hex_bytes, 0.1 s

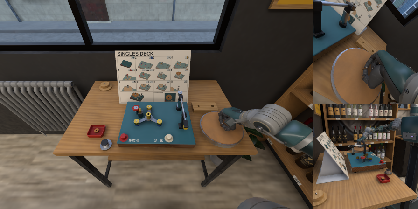R 304 483 336, -1 100 5, -11 -5 99, 0, tips 18 38 106, 19 54 109, 6 45 62, -10 43 56, -22 42 50. Base. Camera 1345, 0 71 70, 100 0 0

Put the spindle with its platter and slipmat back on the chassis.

8027F77E87E4819801FFF800800800800800800800800800800800800800800800800800800
